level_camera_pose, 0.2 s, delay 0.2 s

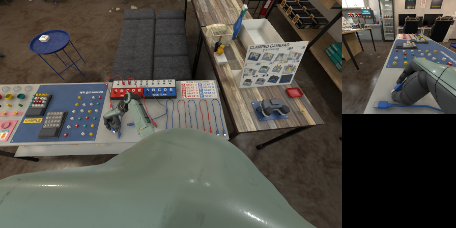R -382 841 335, -12 82 -56, -98 0 22, 13, tips 19 33 149, 21 78 150, 8 52 90, -14 49 80. Base. Camera 861, 0 88 47, 100 0 0
R405710334488582444402500522013t500500500i500500500m500500500r500500500 B500500500

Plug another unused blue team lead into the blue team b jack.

R405705334487582444402500522012t499501500i499500500
